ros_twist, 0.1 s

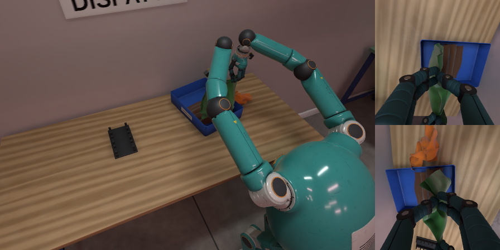R 612 -77 286, 15 -1 -99, -99 -1 -15, 0, tips 0 -8 146, 12 8 146, -12 7 147. L 608 55 288, 14 -1 -99, 99 2 14, 0, tips 0 6 146, 12 -6 147, -12 -6 147. Base. Camera -88 677 977, 57 -39 -72, -55 -84 1

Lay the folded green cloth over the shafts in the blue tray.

right_twist: {linear: {x: 0.006, y: -0.011, z: -0.027}, angular: {x: 0.00, y: 0.00, z: 0.00}}
right_gripper: {position: 0.000}
right_thumb: {thumb_x: 0.000, thumb_y: 0.000, thumb_z: 0.000}
right_index: {index_x: 0.000, index_y: 0.000, index_z: 0.000}
right_middle: {middle_x: 0.000, middle_y: 0.000, middle_z: 0.000}
left_twist: {linear: {x: -0.005, y: -0.010, z: -0.028}, angular: {x: 0.00, y: 0.00, z: 0.00}}
left_gripper: {position: 0.000}
left_thumb: {thumb_x: 0.000, thumb_y: 0.000, thumb_z: 0.000}
left_index: {index_x: 0.000, index_y: 0.000, index_z: 0.000}
left_middle: {middle_x: 0.000, middle_y: 0.000, middle_z: 0.000}
cmd_vel: {linear: {x: 0.000, y: 0.000}, angular: {z: 0.00}}
